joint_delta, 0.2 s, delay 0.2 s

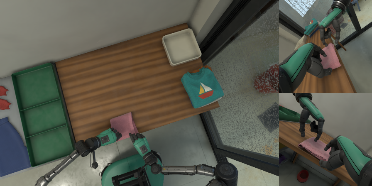R joints 42 75 -83 143 -38 -55 107, 404 -129 40, 52 26 -82, 82 11 56, 22, tips 15 21 124, 15 73 125, 6 44 74, -10 41 66, -21 39 60. L joints 85 41 -91 107 98 -37 -36, 445 -39 54, 8 -20 -98, -1 98 -20, 26, tips 15 -18 124, 15 -76 126, 6 -43 74, -9 -40 66, -21 -39 60. Torso joints 203. Base. Camera 465 -191 1164, 16 -5 -99, -32 -95 0

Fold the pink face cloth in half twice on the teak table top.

R528504516498594532470501t500499500m500500500r500500500l500500500 L481551498535520534450501t500500500i500500500m500500500l500500500 B500500500
